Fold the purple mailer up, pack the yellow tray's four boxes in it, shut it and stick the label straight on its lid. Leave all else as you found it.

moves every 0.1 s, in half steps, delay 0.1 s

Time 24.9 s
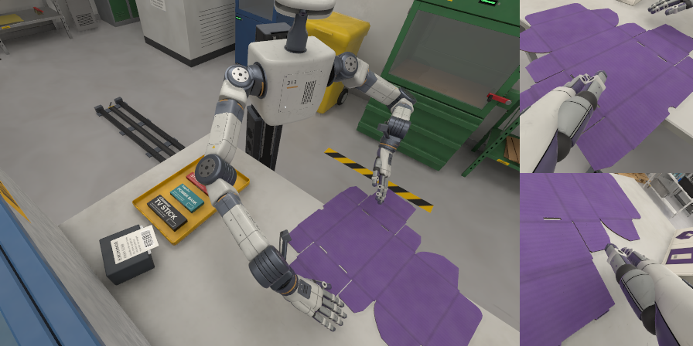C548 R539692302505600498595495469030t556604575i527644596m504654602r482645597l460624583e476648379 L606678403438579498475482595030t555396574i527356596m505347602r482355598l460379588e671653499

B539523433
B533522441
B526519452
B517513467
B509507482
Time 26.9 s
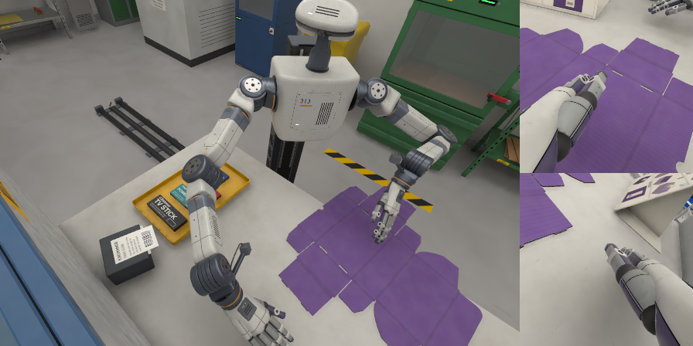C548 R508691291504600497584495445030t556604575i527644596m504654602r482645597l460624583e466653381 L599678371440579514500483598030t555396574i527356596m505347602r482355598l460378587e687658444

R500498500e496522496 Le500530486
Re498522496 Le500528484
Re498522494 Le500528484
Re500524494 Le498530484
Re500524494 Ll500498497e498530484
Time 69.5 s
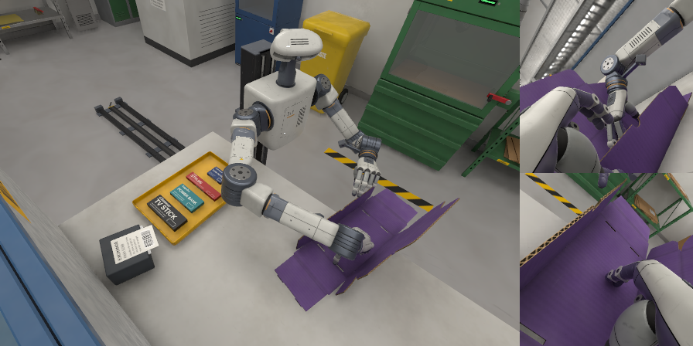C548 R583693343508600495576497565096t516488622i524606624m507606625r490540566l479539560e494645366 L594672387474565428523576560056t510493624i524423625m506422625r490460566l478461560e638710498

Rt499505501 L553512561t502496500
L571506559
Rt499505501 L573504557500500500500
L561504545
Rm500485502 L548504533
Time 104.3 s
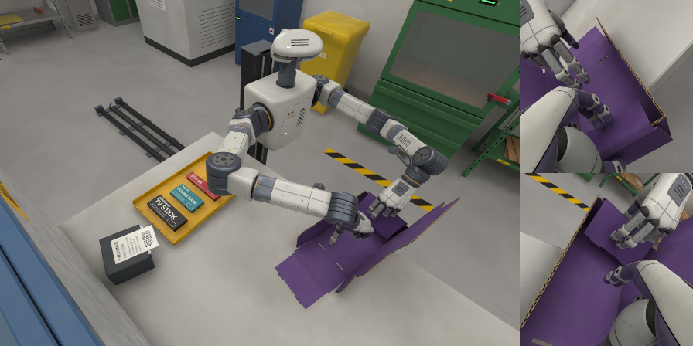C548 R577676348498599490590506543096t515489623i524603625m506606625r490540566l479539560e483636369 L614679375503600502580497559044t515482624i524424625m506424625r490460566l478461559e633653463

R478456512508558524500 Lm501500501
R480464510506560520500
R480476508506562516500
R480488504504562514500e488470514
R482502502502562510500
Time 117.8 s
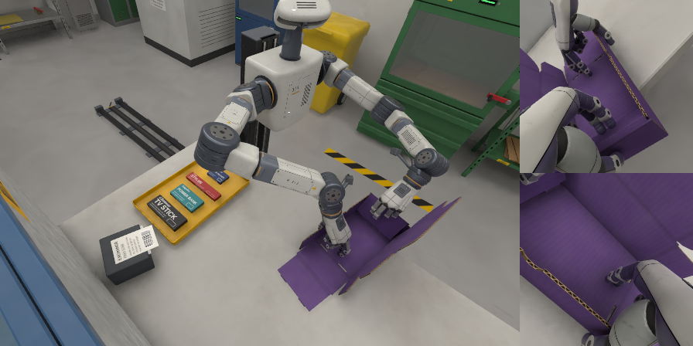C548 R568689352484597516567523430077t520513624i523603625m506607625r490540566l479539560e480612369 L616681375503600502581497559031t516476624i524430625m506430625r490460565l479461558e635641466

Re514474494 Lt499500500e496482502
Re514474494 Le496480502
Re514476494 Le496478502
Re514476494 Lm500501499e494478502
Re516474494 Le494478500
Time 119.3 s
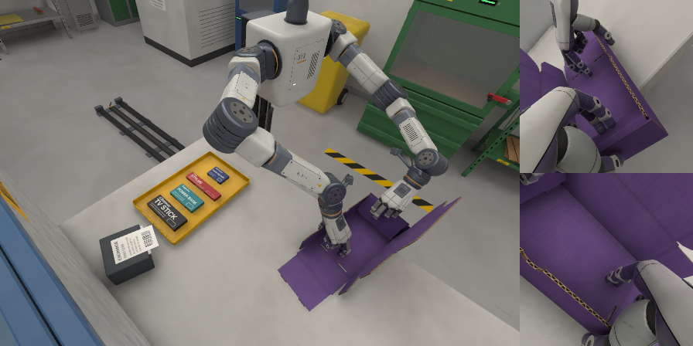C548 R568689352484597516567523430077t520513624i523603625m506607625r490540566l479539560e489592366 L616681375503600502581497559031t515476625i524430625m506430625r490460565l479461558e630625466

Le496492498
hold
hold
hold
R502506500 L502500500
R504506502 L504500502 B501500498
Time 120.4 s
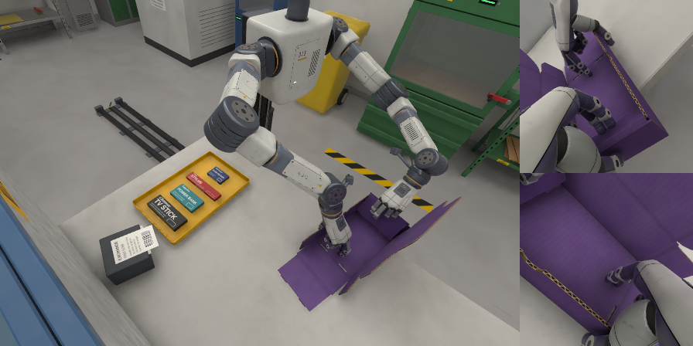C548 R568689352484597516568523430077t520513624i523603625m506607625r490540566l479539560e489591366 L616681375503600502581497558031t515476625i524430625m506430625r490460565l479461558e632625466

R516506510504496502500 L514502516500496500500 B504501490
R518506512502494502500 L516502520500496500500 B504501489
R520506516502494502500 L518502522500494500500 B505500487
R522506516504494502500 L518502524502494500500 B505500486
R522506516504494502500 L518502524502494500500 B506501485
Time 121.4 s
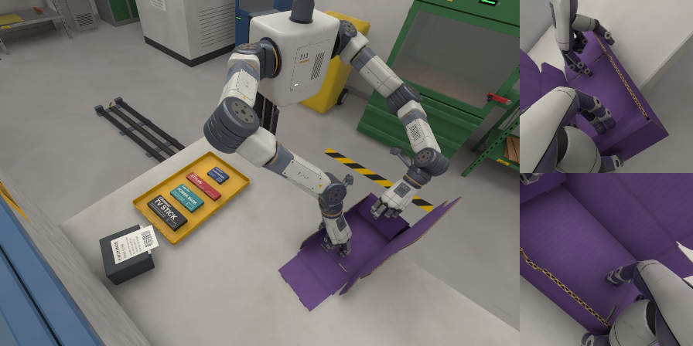C548 R568689352484597516568523430077t521513624i523603625m506607625r490540566l479539560e489591366 L617681375503600502581496559031t515476625i524430625m506430625r490460565l479461558e646628466

R532506524502490502500e534504498 L524502536502492500500 B508502479
R532506522502490502500e534504498 L526502536502492500500 B508503478
R534506524502490502500e534504498 L527502538500490500500 B508502477
R534506526504490502500m501501500e534504498 L527502540500490500500 B509502476
R534506526504490502500e534504498 L527502540502490500500 B509503476
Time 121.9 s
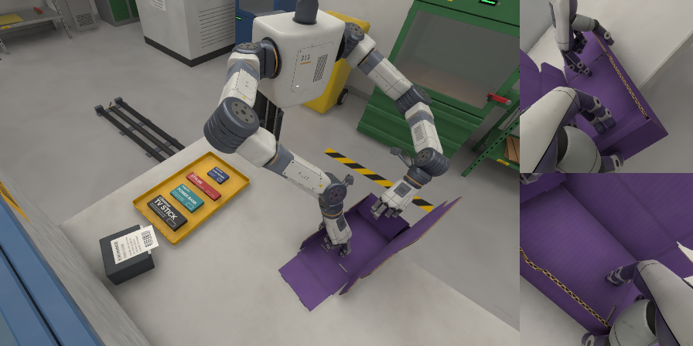C548 R568689352484597516568523430077t521513624i523603625m506607625r490540566l479539560e489592365 L617681375503600502581497559031t515476625i524430625m506430625r490460565l479461558e655629465

R534506524502490502500e536504498 L527502538502490500500 B509503476
R534506526502490502500e532504498 L527502540500490502500 B509503476
R534506526502490502500e532502500 L527502540500490502500 B509504475
R534506526502490502500e534502498 L529500540500490500500e531498546 B509504475
R536506526502488502500e532502498 L529500540500490500500e529490544 B509503475
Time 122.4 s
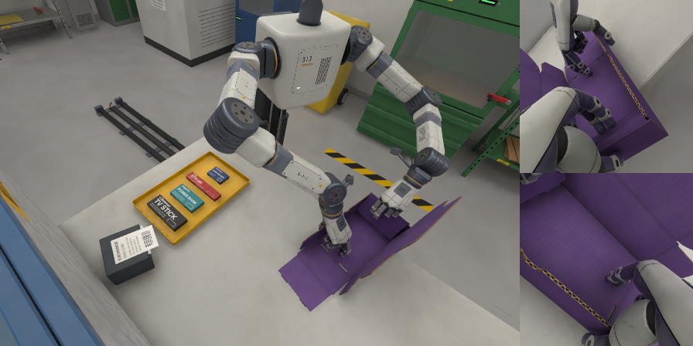C548 R568689352484597516567523430077t520513624i523603625m506607625r490540566l479539560e489592366 L617681375503600502581497559031t515476625i524430625m506430625r490460565l479461558e664629463

R534506524504488502500e534500498 L527500538500490500500 B509503475
R532506522504490502500 L523504540502490500500 B509504475
R532506522502490502500 L523502538502490500500 B509505475
R532506522502490502500 L524502536500492500500 B509505476
R532506522502490502500m500501500 L524502536500492500500 B508504476
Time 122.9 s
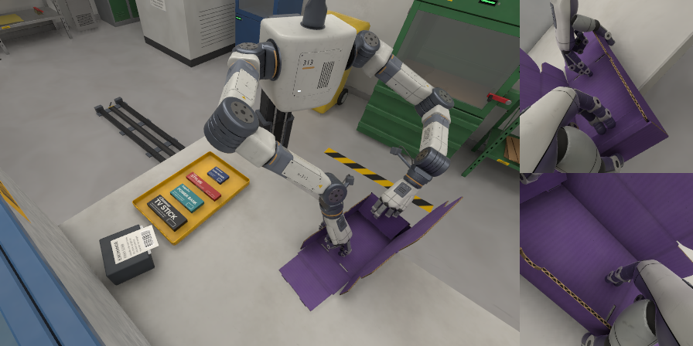C548 R568689352484597516568523430077t521513624i523603625m507607625r490540566l479539560e489592367 L617681375503600502580497559032t514477625i524430625m506430625r490460565l479461558e673627459

R530506522502490502500m500502500 L522502536500490500500 B508504476
R528506520502490502500 L520502534502490500500 B508504477
R528506518504492502500 L520502532502492500500 B507505478
R528506518504492502500 L520502530500492500500t501498500 B507505479
R526506518502492502500e528500498 L520502530500492500500 B507504479
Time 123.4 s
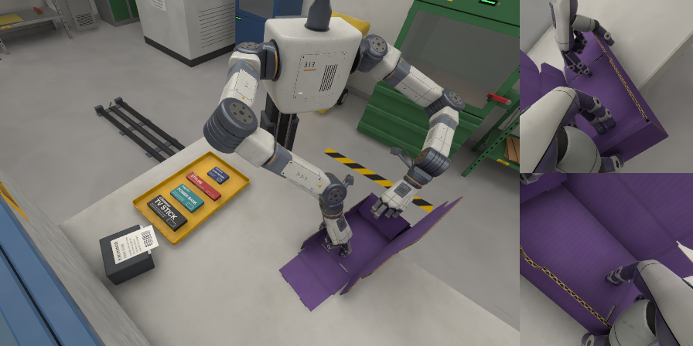C548 R569689352484597516568523430077t521513624i523603625m507607625r490540566l479539560e489594368 L617681375503600502581496559032t514477625i524430625m506430625r490460565l479461558e679625455

R524506516502492502500e528496498 L520502528500492500500 B506504480
R522506514502492502500 L518502526500492500500 B506504481
R522506514502492502500 L516502524502492500500 B506504482
R520506512502494502500 L514502522502494500500 B505504484
R518506512502494502500 L514502520500494500500 B504503485
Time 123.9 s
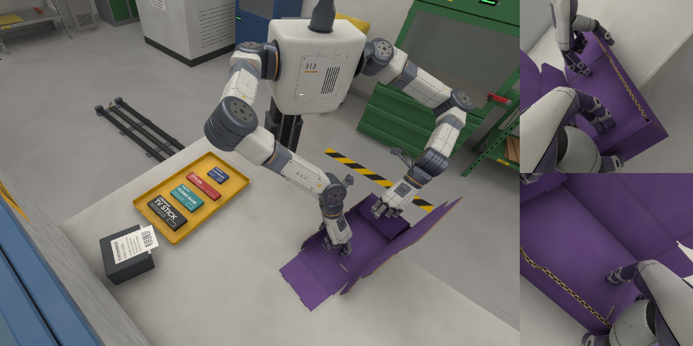C548 R569689352484597516568523430077t520513624i523603625m507608625r490540566l479539560e489593369 L617681375503600502581496559032t515477625i524430625m506430625r490460565l479461558e684623452

R518506512502494502500 L514502520500494500500 B504503486
R516506510502494502500 L512502518500494500500 B504503487
R514506508 L510502516500496500500 B504503488
R512506506504496502500 L510502512500496500500 B503503489
R510506506 L508502510 B503502491
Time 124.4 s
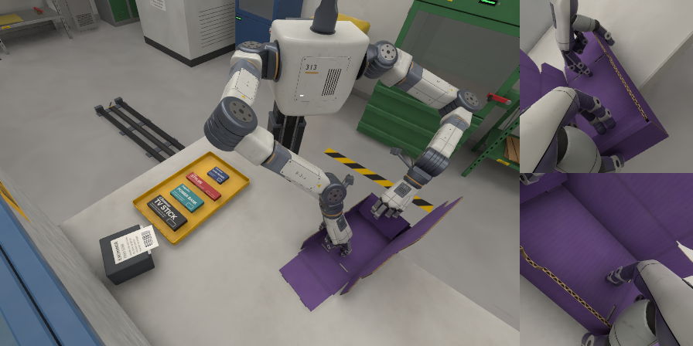C548 R569689352484597516568522430077t520513624i523603625m507608625r490540566l479539560e488594370 L617681375503600501581497559032t515477625i524430625m506430625r490460565l479461558e688621449

R508506504502496502500 L508502508502496500500 B502501493
R506506502 L506502506 B501502494
R504506502 L504500504 B501501495
R504506502 L504502504
B501501499
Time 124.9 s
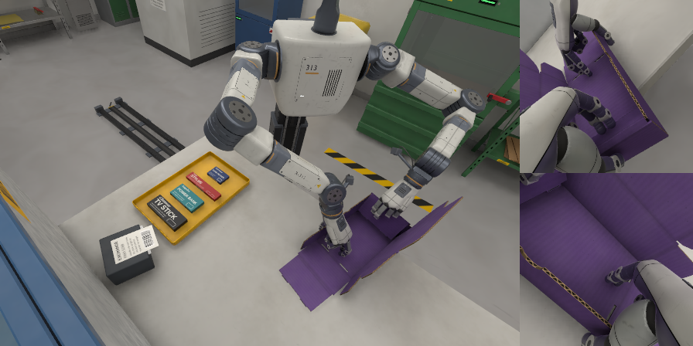C548 R569689352484597516568522430078t521513624i523603625m507608625r490540566l479539560e488594370 L617681375503600502581496559032t515477625i524430625m506430625r490460565l479461558e689620447

hold
hold
hold
R500502498500500500500
Re492516500
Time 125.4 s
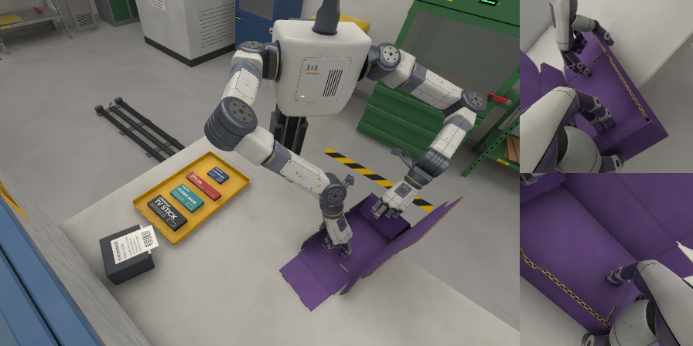C548 R569689352485597516568522430077t520513624i523603625m507607625r490540566l479539560e488594370 L617681375503600502581496559032t515477625i524430625m506430625r490460565l479461558e689620447

R502502498e478546504
Re468566508
Re474568510
Re474570514
Re480570516
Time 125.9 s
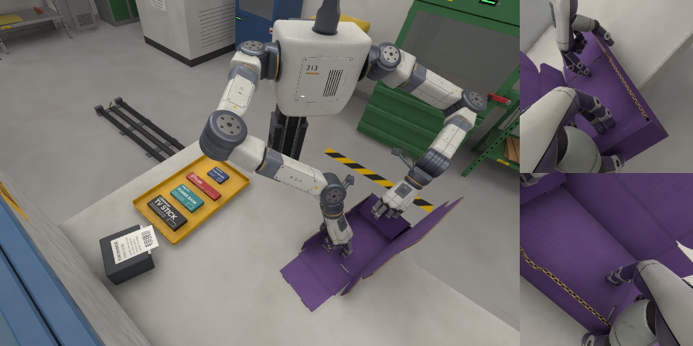C548 R569689352485598516568522430078t520513624i523603625m507609625r490540566l479539560e483606372 L617681375503600502581496559032t515477625i524430625m506430625r490460565l479461558e689620447

Re484574520
Re488570522
Re492568524
Re496560522
hold
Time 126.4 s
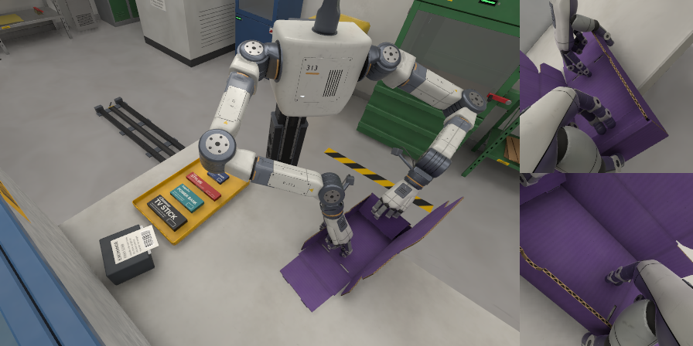C548 R569689352485598516568522430078t520513624i523603625m507609625r490540566l479539560e479624377 L617681375503600502581496559032t515477625i524430625m506430625r490460565l479461558e689620447

hold
hold
R504506496502498502500 L504502498500498500500t500495499i500501500m500502500
R506512492504496504500 L508502496500496500500t501483495i499507498m500507498r500500498l500500499
R506512494m500502500 Lt502470489i498514496m499514495r500500497l500499498
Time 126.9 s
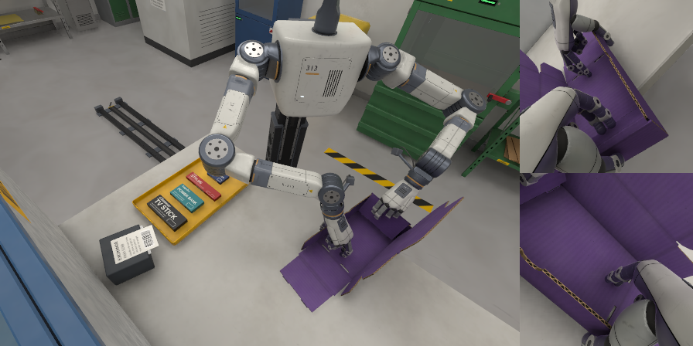C548 R569689351485597516568522430078t520513624i523603625m507608625r490540566l479539560e479628378 L618681375503600502580496559031t515476625i524430625m506430625r490460565l479461558e689620447

L504502496t504463484i498519494m499518493l501499497
Li498514495r500500497
Rm502503500 Lt504467485i498514495m500515494r500500497l501499498
Ll500500498
Li499513496r500500497l500500498
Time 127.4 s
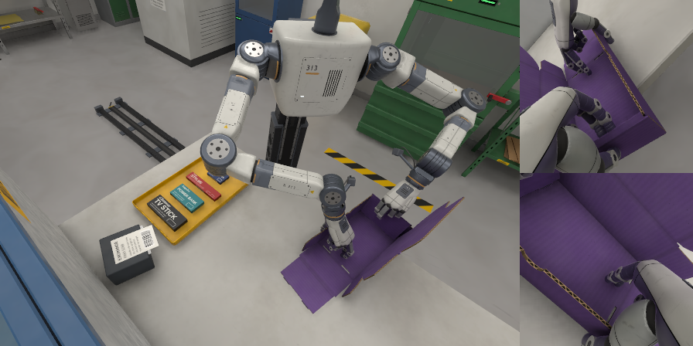C548 R570689351484598516569522431078t520512624i523603625m506608624r490540566l479539560e480628378 L619682375503600502580496560017t515469623i522438624m507436624r491460560l479459555e690620448

L496500494l500500498
R496512500504504504500 L496500488500506500500
R490512500504510504500 L494500478500512500500r499499498l500499498
R482512502504516502500 L494500466500518500500
R478512504504522502500 L491500458500522500500
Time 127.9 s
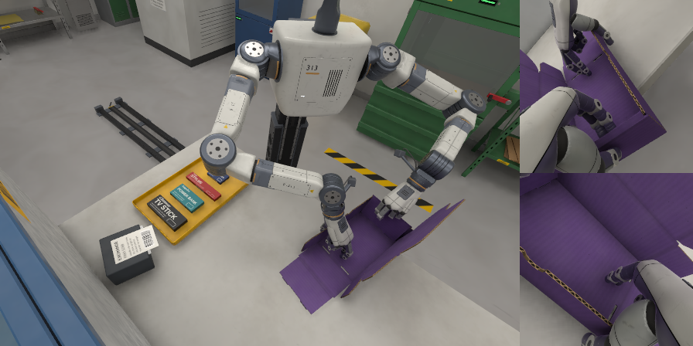C548 R569689351485598516565522427079t520513624i523603625m506611624r490540566l479539560e480628378 L619682373503600502583497556016t516469623i523438624m507437624r490459557l479459552e689620447

R476510504506526502500 L489500450500528500500m498513494r500498499
R474510504506530502500 L487500446500532500500
R474510506506530502500 L485500442500532500500
R476510506506530504500 L485502442500532500500
R480510506506530504500 L483502442500532498500
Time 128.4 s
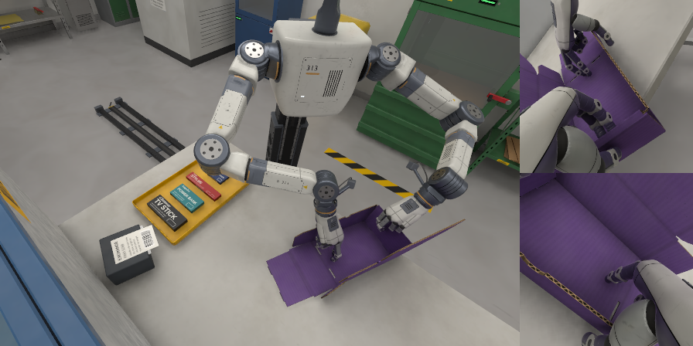C548 R563690351490598519545522413081t520514625i523603625m506615623r490540566l479539560e475630380 L617681360503600501594497533016t516469623i523438624m506438623r490457556l478459551e683624434

R480510506506530502500 L481502442500532498500
R482510506506530502500 L479502440500532500500
R484510506506530502500 L477502440500532500500t502467485
R486510504506530500500 L473500440500532500500
R486510504506530500500 L473500442500532498500e433490431
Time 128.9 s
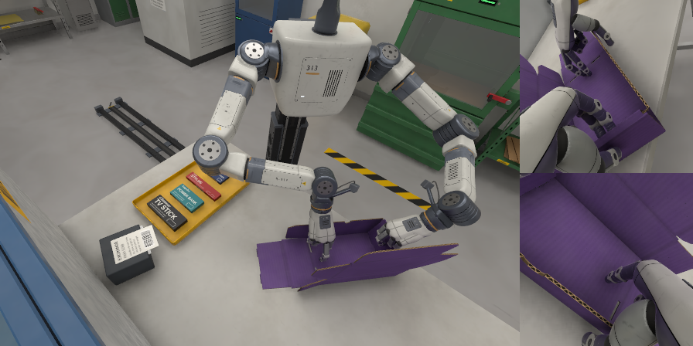C548 R559689352496598521518522404081t520514624i523603625m506615623r490540566l479539560e474632382 L613681345503600500600497506016t516469623i523438624m506438623r490457556l478459551e671627418

R488510504506528500500 L471502444500530498500e431486435
R492510504506524500500 L473502450498526498500
R494510504506520500500 L477502462500522500500
R498510502506514500500 L482502472500516500500
L488500482t501467485
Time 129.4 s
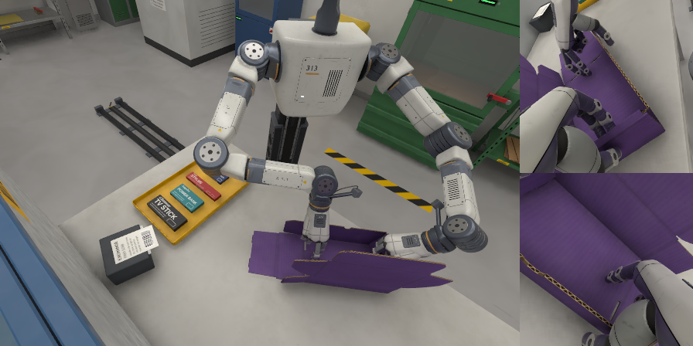C548 R557689352501598521496521402081t520514624i523603625m506615623r490540566l479539560e475635383 L608681334503600500599497483016t516469623i523438624m506438623r490457556l478459551e654625403

hold
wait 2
R500512504 L496502496
L498504494500498500500
R500514504 L500504494
R502516504 L504504492500496498500
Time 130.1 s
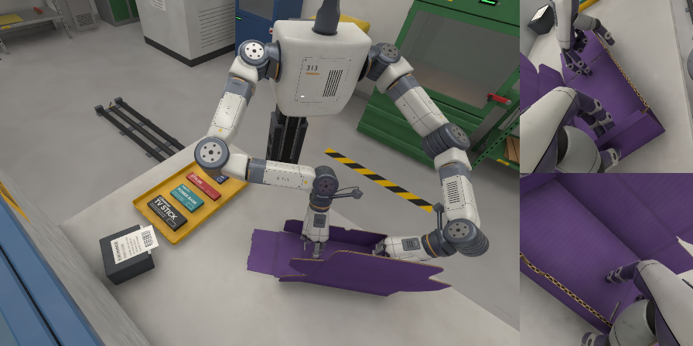C548 R556690352501598521494521402081t520514624i523603625m506615623r490540566l479539560e475635383 L607681332503600500598497482015t515468623i523438624m505437624r490457556l478459551e651624401

L506506492500496498500
R502518504 L506506492t501469486m500514494
L506506492500498500500
L504508494
hold
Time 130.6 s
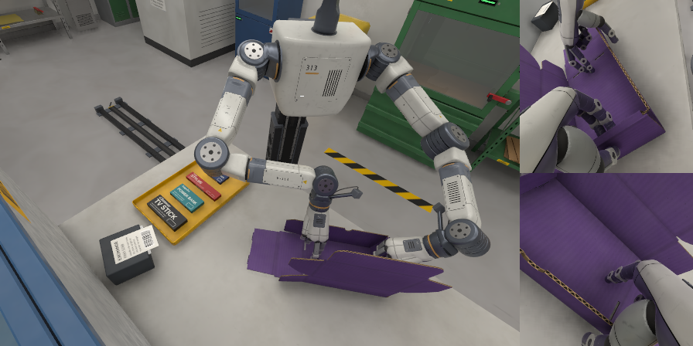C548 R557690352501598520494520402081t520514624i523603625m506615622r490540566l479539560e475635383 L608681331503600500599497485015t514466623i523437624m506436624r490457556l478459551e651624401

R500516504
Lt500477491i499510497m499512495
L504506494502500506500t500492498i500504499m500504499
L504506492502502514500t500501500i500499500m500499500
L504506490504502522500
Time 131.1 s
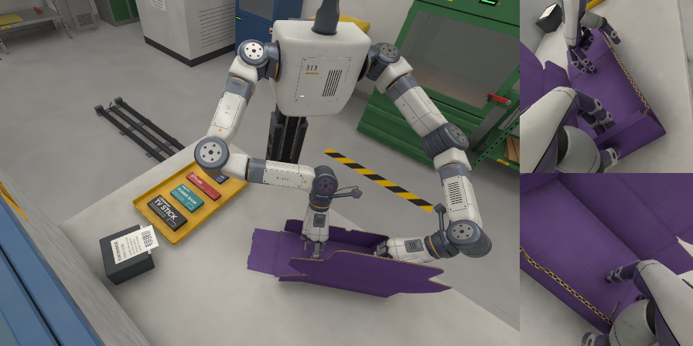C548 R556690352501598520495520402081t520514624i523603625m507615622r490540566l479539560e475635383 L608681331499600500599501485016t514467623i524436625m506436624r490457556l478459551e651625401

L502504490504502526500
L502504490504502526500
L500504492504502524500
L500514494502502514500t501499500i500500501m500500501r500502510l500502508
L498524496500502506500t501492499i499503500m500502500r500502508l501502507
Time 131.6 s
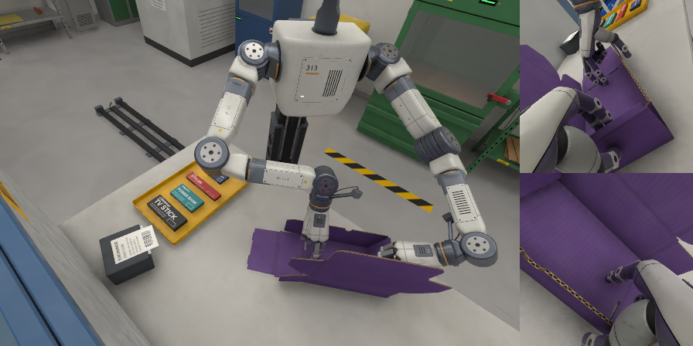C548 R557690352501598520494520402081t520514624i523603625m506615622r490540566l479539560e475635383 L608682330479598504596522484020t515470623i524434625m506434624r490457556l478459551e645627399

L498530496t502485496i499506498m500506498r500501503l500501503
L500538498t501486496r500499498l501499498
L500540498t501491498i500503499m500503499
Lt500494499i500501500m499500500r500499498l501499498
Li500500501l500500498
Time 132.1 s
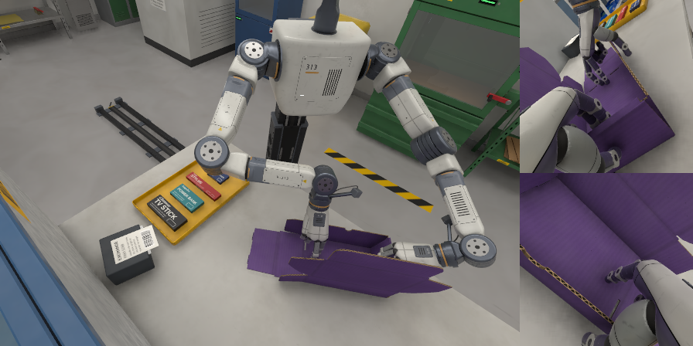C548 R556690353501598520495520402082t520514624i523603625m507617622r490540566l479539560e475635383 L607683329476597501595524482018t516469624i523437624m506437624r490457558l479460555e643627398

Lt500494498m500499500r500500499l500500498
Lt500495499i500499500m500499501r500502500l500499498
Lt500496499i500499500m501498501r500502501l500499500
Lt499497500i500499500r500502503l500500501
Lt499495499r500502504
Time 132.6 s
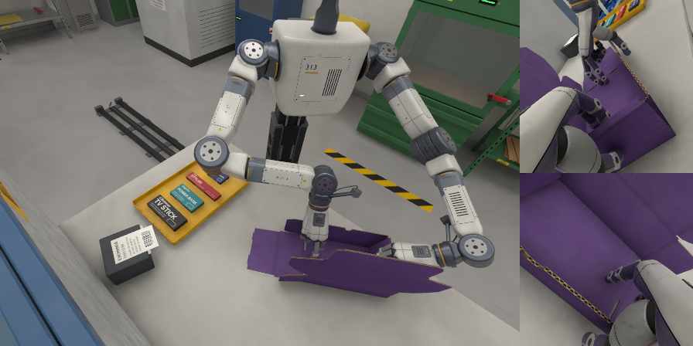C548 R556690353502598520495520402082t520514624i523603625m507617622r490540566l479539560e475635383 L607683329476597501595524482023t516473624i523435625m506435625r490456556l478459552e643628398

Lt500493499i500501500m500501500
Lr500502503
hold
Lt501483495i499507498m499506498
Lt503470489i498513496m499512495
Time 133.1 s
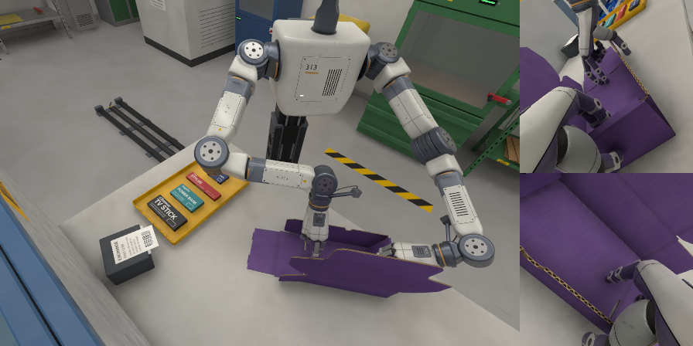C548 R556690353501598520495520402082t520514624i523603625m507617622r490540566l479539560e475635383 L607683329476597500595524482023t516472624i524434625m506434625r490457556l478459553e643628398

Lt504462483i498517494m499515493r500501502l501500499
Lr500501500
L502530500510498496500t504461482i499512495m500511495l500499498
L502526498510496492500t504462482m500509496r500501499
L502522498508496488500
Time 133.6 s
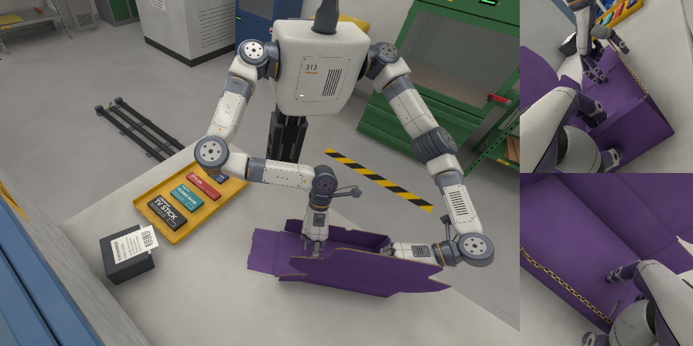C548 R556690352502598520495520402082t520514624i523603625m507617622r490540566l479539560e475635383 L607684329479598500596521481011t516469624i523444623m506444622r490456557l478459552e643628398

L504518498508498486500
L504512498506498486500
L504508500506496486500
L504504500504496486500t504465483e510486498
L504500498504498486500m499509496
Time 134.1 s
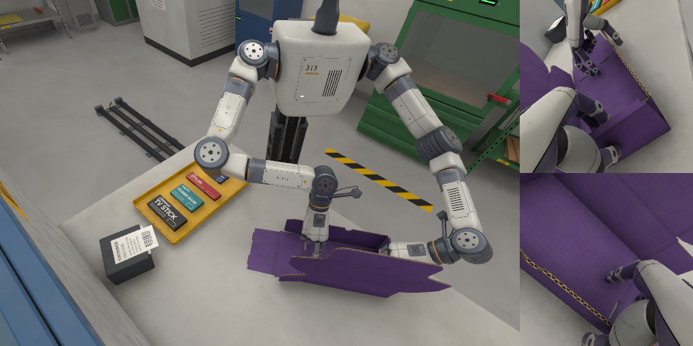C548 R556690352501598520495520402081t520513624i523603625m507616622r490540566l479539560e475635383 L608684329491600499598509482008t516467624i523444623m506444622r490456555l478458551e647627400

Rm501496502 L504496498504498486500t504464483i497514495m499513495
L502494498502498486500
L502494498500500490500i498516493m499514493
hold
L504500498
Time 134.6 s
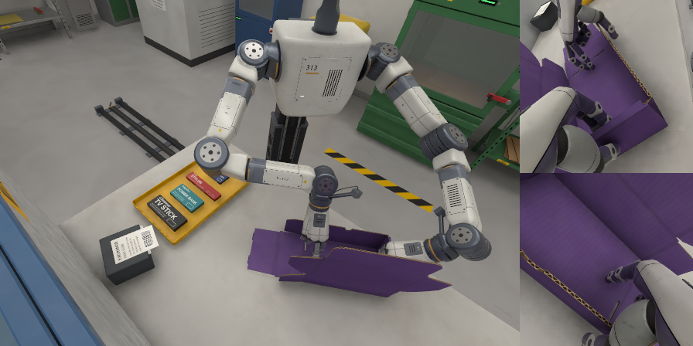C548 R557690352502598520495520402081t520513624i523603625m507615622r490540566l479539560e475635383 L608683329503600499598497483006t516464624i524443624m506443622r490457556l478458551e648624399

hold
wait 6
L502506498
L504514500
L502518500
L502520500
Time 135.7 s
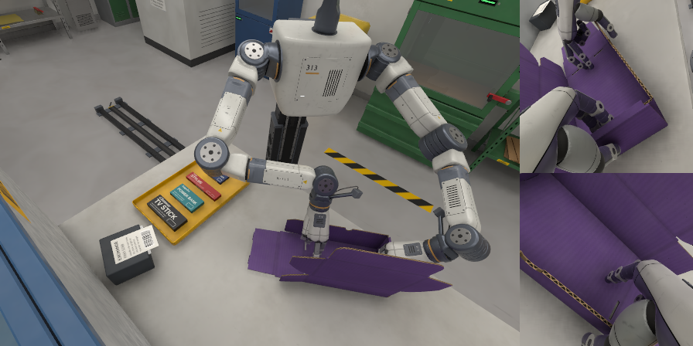C548 R557690352501598520495520402081t521513624i523603625m507615622r490540566l479539560e475635383 L608684329503600499599497483005t516464624i525444623m505444622r490457556l478458551e648624399

L502526500502500498500
L502532500
L504534500t504464481i496512495m500511495
hold
hold
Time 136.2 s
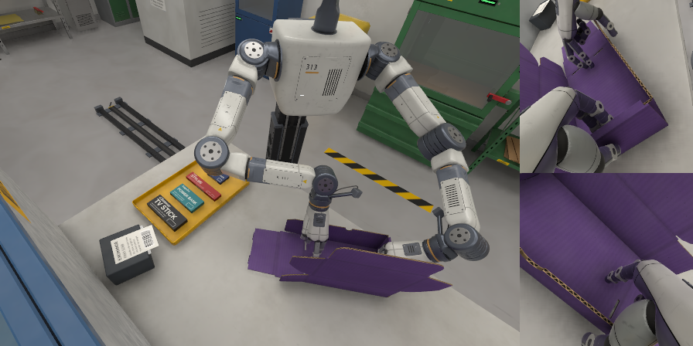C548 R557690352502598520495520402082t521513624i523603625m508617622r490540566l479539560e475635383 L608684329503600498599497483005t516464624i523444623m506444621r490457555l478458551e648624399

L504534500t503469485i498510496m499509497
L504536500t503473488i499509497m499507498
L504538500t502475490i499507498m499506499
L504540498t502477491i499506498m500505499
Lt502479492
L504542500t501480492i499506498m500505498
Lt501480493m499504499
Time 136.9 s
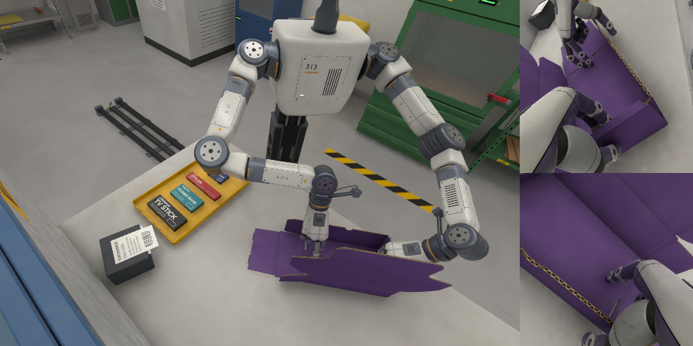C548 R557690353502598520495520402082t521513624i523603625m508617622r490540566l479539560e475635383 L608684329503600497598496483007t516465624i523443623m506443623r490457555l478458551e647624399

Lt501481493i500505499
hold
L504540500506498500500m500504499
hold
Lt501483494i499504499m500503499
L506540500t500485495i499503499m500502499
Lt500486496i499502499m500501500
L506542500t500487496
